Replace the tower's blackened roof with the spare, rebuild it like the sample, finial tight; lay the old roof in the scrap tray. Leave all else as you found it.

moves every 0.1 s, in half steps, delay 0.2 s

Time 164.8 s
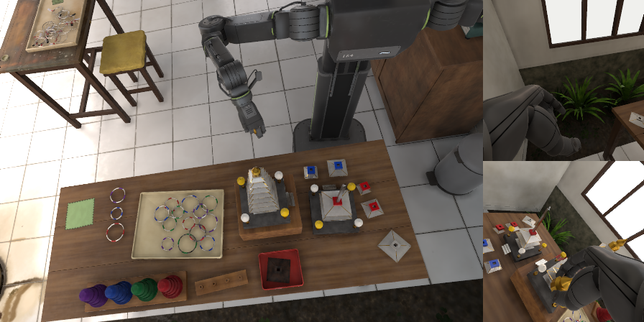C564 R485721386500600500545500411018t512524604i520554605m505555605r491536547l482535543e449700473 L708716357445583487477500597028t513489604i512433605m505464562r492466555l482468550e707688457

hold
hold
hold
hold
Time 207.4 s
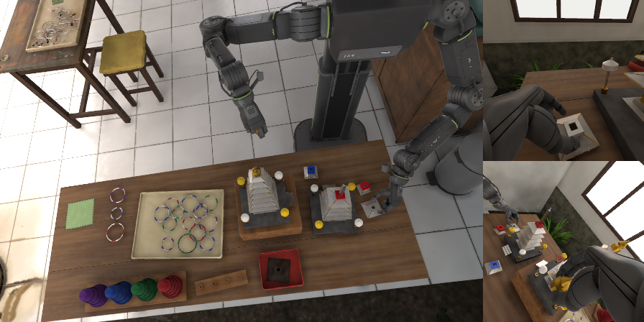C564 R485722386500600500545500411018t512524604i519554605m506555605r491536547l482535543e450700473 L589807344438577482472500596024t513486604i513436606m505464562r492467555l482467550e663746422

Lt500497500i500504500m500500501l500500501
Lt500497500i500505500
Lt500499500i500502500
Lt500495499i500507498m500500498l500500499
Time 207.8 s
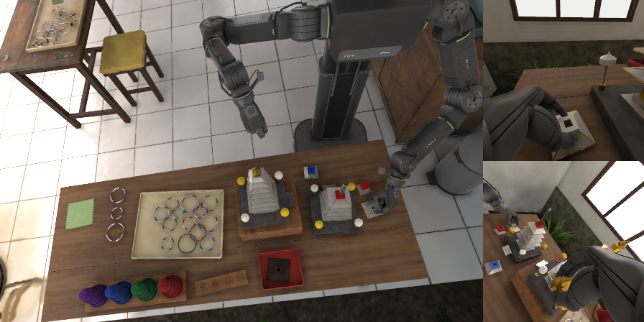C564 R485721386500600500545500411018t512524604i519554605m506555605r491536547l482535543e450700473 L588809343438577482472500596014t513479604i513442605m505464563r492467555l482467550e660748421

Lt501489498i501511497m500500497r500500498l500500498
Lt501487496i502512496l501500498
Lt501486496i502512496m500500497r500500497l501500498
Li502513496m500500497l501500498
Lr500500498l500500498
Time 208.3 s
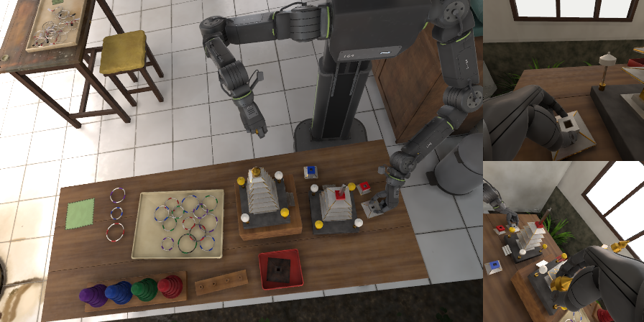C564 R485721386500600500545500411018t512524604i519554605m506555605r491536547l482535543e450700473 L588809343438577482472500596012t513479604i513445605m505464560r492467553l482467549e660748421

L502484501m500500497r500500498l500500498
L500458500
L497422497500502500500m500500497r499500498l500500498
L493390492500504500500e538452469
L489366486500508500500e540440457
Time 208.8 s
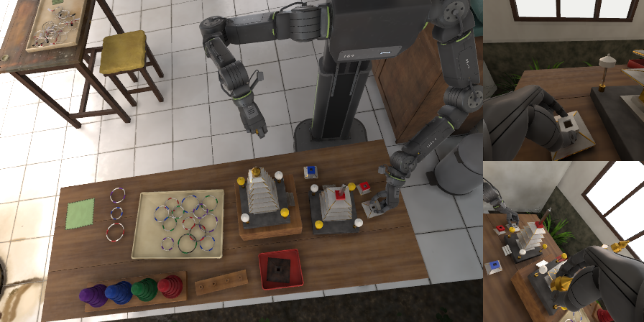C564 R485722386500600500545500411018t512524604i519554605m506555605r491536547l482535543e450700473 L588807343438577482472500596011t512478604i513445605m505463556r492467550l482467546e660747421

L482356481500510500500t502487497m500499499r500499499l500499499e534432450
L479354479500512500500e524430447
L475354478499512502500e516428446
L471354476499512502500
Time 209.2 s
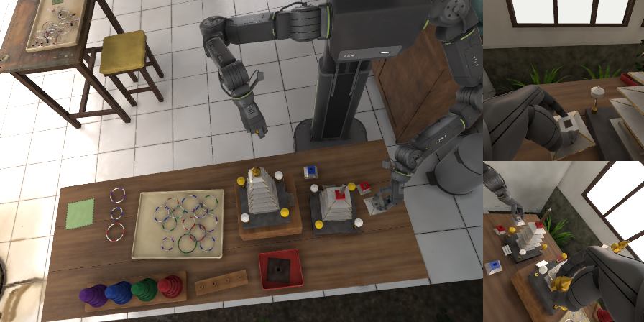C564 R485721386500600500545500411018t512524604i519554605m506555605r491536547l482535543e450700473 L586791342438577483474500596011t512478604i513445605m505463554r492467549l482467545e666739415

L469354477499512502500m500500499r500499499l500499499
L466354478500512500500
L461356480500512500500e485428447
L458358481500512500500e478430448
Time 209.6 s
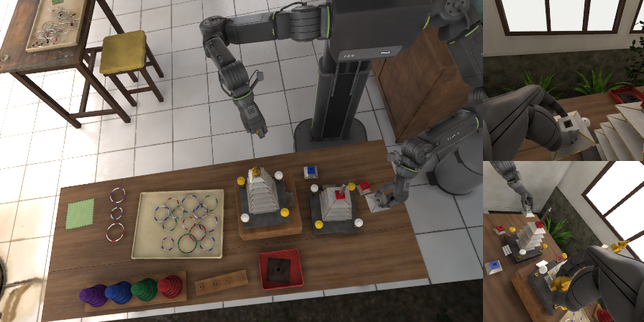C564 R485722386500600500545500411018t512524604i519554605m506555605r491536547l482535543e451700473 L581765337437577487480500598012t513478604i513445605m505463553r492466548l482466544e668728407

L453358483500512500500e470426446
L446362488500512500500r500499499e462430449
L437364493500510500500e452432451
L426378503499510502500e441440455
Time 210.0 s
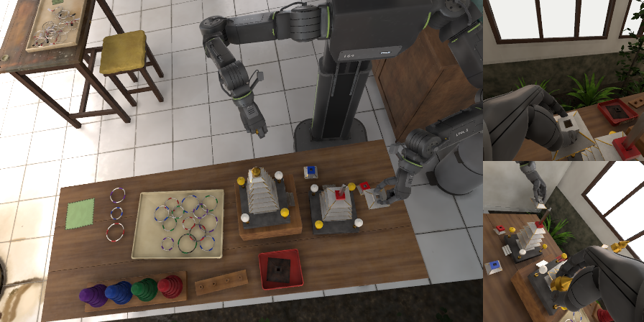C564 R485722386500600500545500411018t512524604i519554605m506555605r491536547l482535543e451700473 L574743334437577491487500599012t513478604i513445605m505463552r492465547l482465543e665717399

L416398514499510502500e435448459
L411438530499510502500
L417486541500508500500
L433524544500506500500
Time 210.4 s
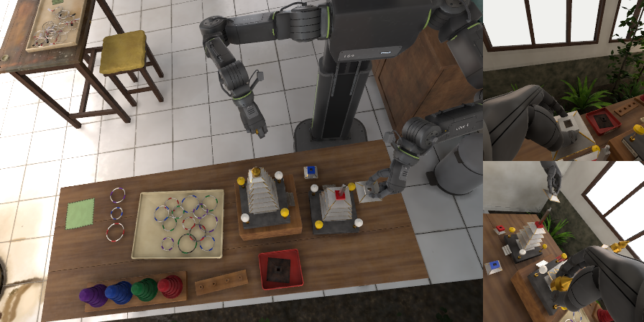C564 R485721386500600500545500411018t512524604i519554605m506555605r491536547l482535543e451700473 L563723333436577495493500600012t513478604i513445605m505463552r492464547l482465543e657707391

L457544535
L478540523
L492526512
L499510506
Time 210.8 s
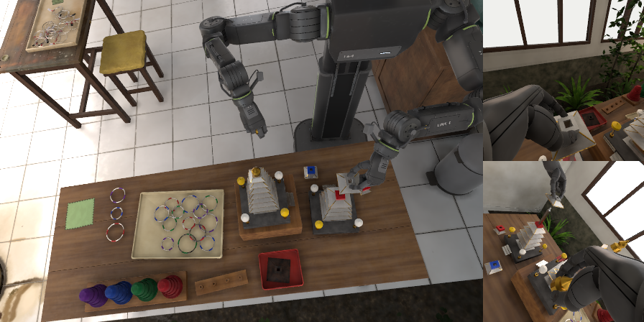C564 R485722386500600500545500411018t512524604i519554605m506555605r491536547l482535543e450700473 L551723340436577498496500600012t513478604i513445605m505463552r492464547l482465543e649707389

hold
hold
hold
hold
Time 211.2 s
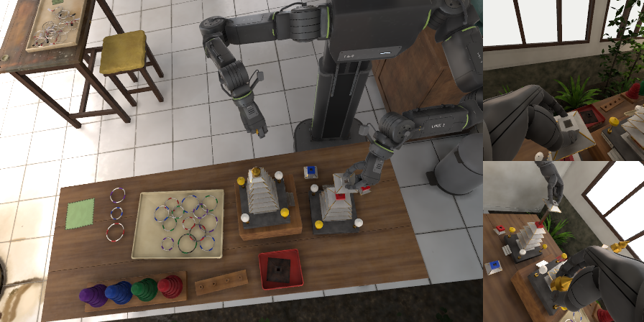C564 R485721386500600500545500411018t512524604i519554605m506555605r491536547l482535543e450700473 L550727341436577498497500600012t513478604i513445605m505463552r492464547l482465543e648710390

hold
hold
L505498504
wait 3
L502504501502500501500
L503510499504500502500
L502520501
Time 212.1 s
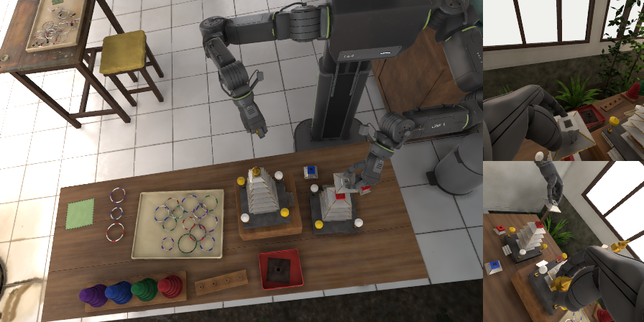C564 R485721386500600500545500411018t512524604i519554605m506555605r491536547l482535543e450700473 L550727341436577498496500600012t513478604i513445605m505463552r492464547l482465543e648710390

L504526502
L504532502
L504540502e499518506
L503556503e498524508
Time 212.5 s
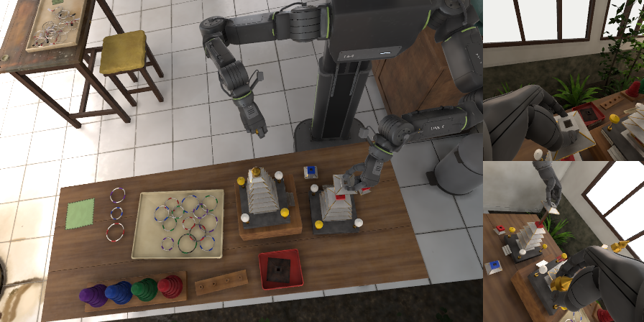C564 R485722386500600500545500411018t512524604i519554605m506555605r491536547l482535543e450700473 L550730341435576499497498600012t513478604i513445605m505463552r492464547l482465543e648711390

L503574503t502486497i501512497e499532513
L503588503e497542516
L503594503e493548519
L503580503e492542516
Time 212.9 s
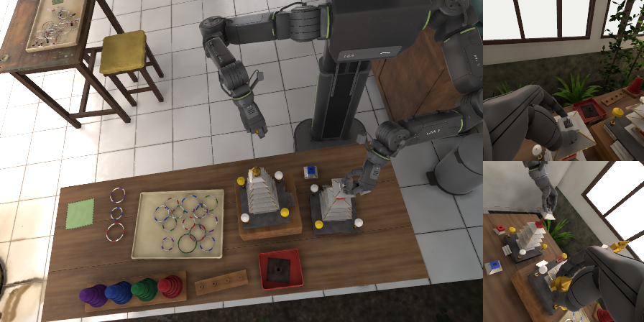C564 R485721386500600500545500411018t512524604i519554605m506555605r491536547l482535543e450700473 L550740341435576499497498600012t513478604i512444605m505463552r492464547l482465543e648715391

L501562503t502490497i502510497e492530512
L502538501t500497499i500503499
Lt500501500i500499500
Lt500501500
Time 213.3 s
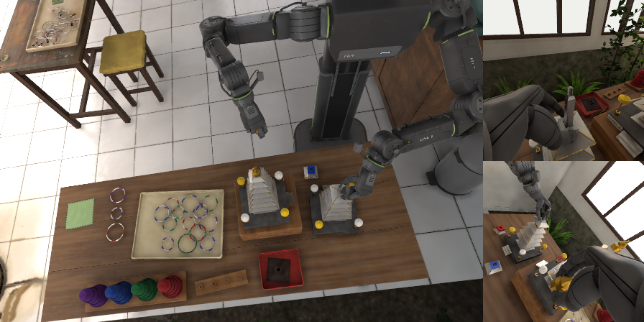C564 R485722386500600500545500411018t512524604i519554605m506555605r491536547l482535543e450700473 L550753341435576499497498600012t513478604i513444605m505463552r492464547l482465543e648722394

L503500503t500501500i500498500
Lt500502500i500498500
Lt500505500i500494500m500500502r500501501l500500501
Lt500509500i500489500m500500505r500502503l500500502
Li500492500m500500506r500501505l500501503
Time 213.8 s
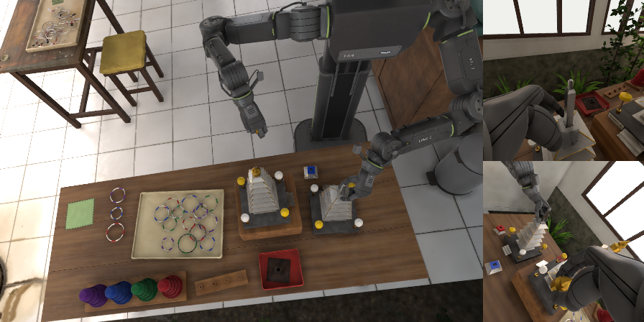C564 R485721386500600500545500411018t512524604i519554605m506555605r491536547l482535543e451700473 L550754341435576499497498600016t513480604i512442605m505463552r492464547l482465543e648723395

Lm500500505l500501503
Lm500500504r500500502
L512488503m500501504r500500503
L526468505r500500504l501501503
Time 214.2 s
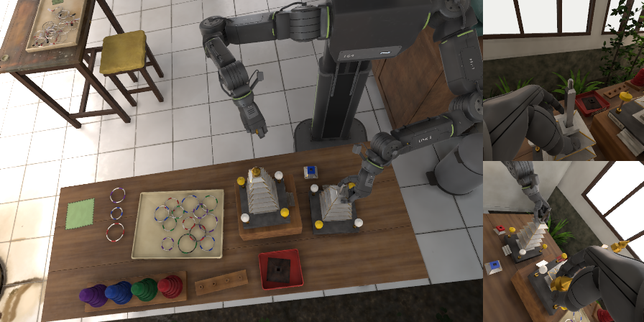C564 R485721386500600500545500411018t512524604i519554605m506555605r491536547l482535543e450700473 L550754341435576499496498600028t513488605i512432605m505463558r492466551l481466546e648723395

L538448518
L539436540
L531452567l500500501
L518486594e536510519
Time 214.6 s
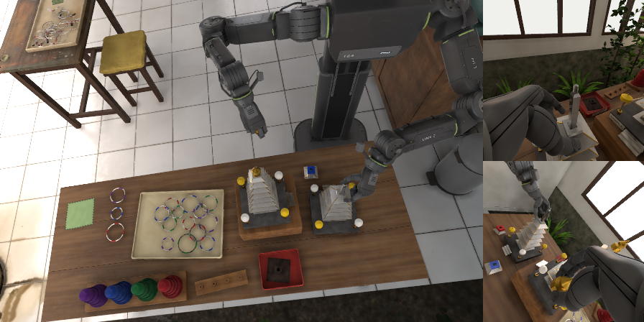C564 R485722386500600500545500411018t512524604i519554605m506555605r491536547l482535543e450700473 L553751341435576499496498600029t513489604i512432605m505464562r492466555l482467549e651721395

L505528608500502500500e527532528
L495564612e515552535
L488590607500504500500e503566541
L481604599e493572545
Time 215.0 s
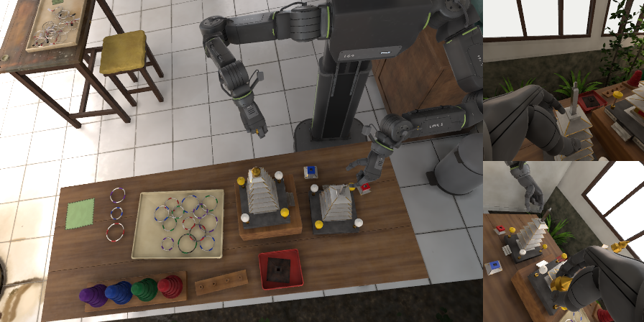C564 R485721386500600500545500411018t512524604i519554605m506555605r491536547l482535543e451700473 L557746353435576499496499600029t513489604i512432605m505464562r492466556l482467550e657722397

L477612588e485574548
L473616582498502499500e477574549
L468622574498502499500e470572550
L463624567e463570551
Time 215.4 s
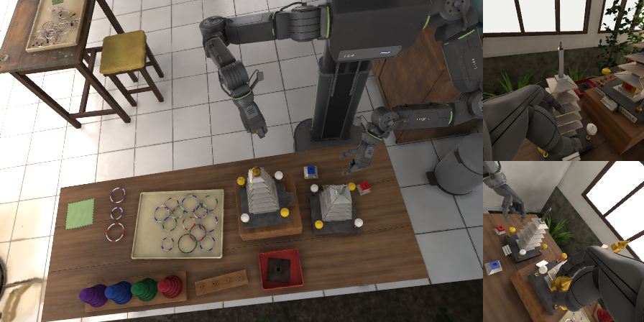C564 R485721386500600500545500411018t512524604i519554605m506555605r491536547l482535543e450700473 L555760367436577499498499600029t513489604i512432605m505464562r492466556l482467550e657733404

L457622555499502502500e453564549
L454614543e447556544
L455596530e447544533
L463570518498502499500
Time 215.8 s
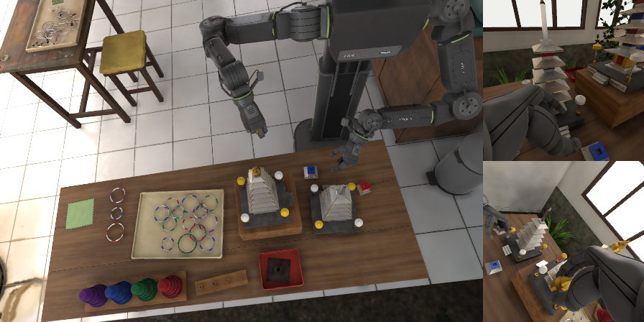C564 R485721386500600500545500411018t512524604i519554605m506555605r491536547l482535543e450700472 L549779379436577499499500600029t513489604i512432605m505464562r492466556l482467550e652744413

L475542511
L487520505
L497508503500500500500
hold
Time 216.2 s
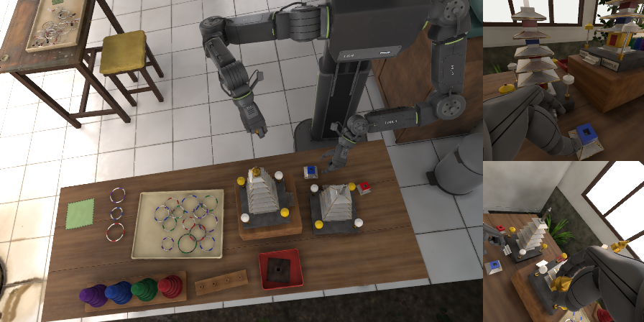C564 R485722386500600500545500411018t512524604i519554605m506555605r491536547l482535543e450700472 L542795384436576500500500600029t513489604i512432605m505464562r492466556l482467550e644750417

hold
hold
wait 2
L500496500
hold
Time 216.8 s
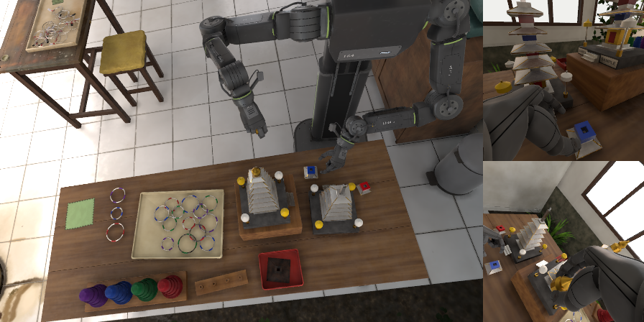C564 R485721386500600500545500411018t512524604i519554605m506555605r491536547l482535543e450700472 L541796384436577500500500600029t513489604i512432605m505464562r492466556l482467550e643751418

hold
hold
L484522501t500498500i500502500
L467544500t500495500i501505500
L453560501t500498500i500502500
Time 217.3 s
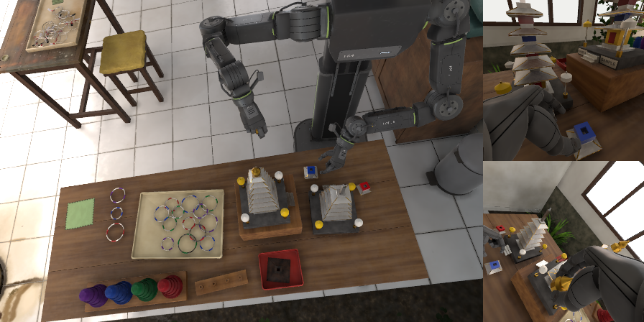C564 R485721386500600500545500411018t512524604i519554605m506555605r491536547l482535543e450700472 L541796384436577500500500600029t513489604i512432605m505464562r492466556l482467550e643750417

L455556501500502500500t500496500i500504500
L468540503t500498500i500502500
L484522501t500496500i500505500
L495508502t500496500i500505500
